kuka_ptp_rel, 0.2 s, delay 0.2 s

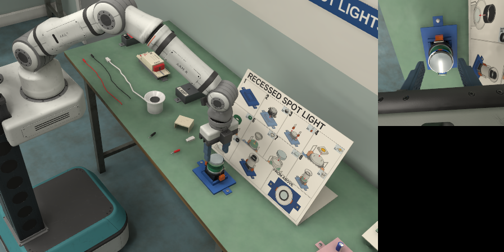R joints 65 51 71 0 58 -150, 346 -605 111, 0 0 -100, 100 -8 0, 59. Torso joints 506. Camera -342 -1278 1086, 48 56 -67, 78 -62 4

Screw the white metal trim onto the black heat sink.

PTP_REL {A1 -2.72, A2 -5.45, A3 10.32, A4 0.00, A5 -4.84, A6 2.74}
GRIP(91.8)
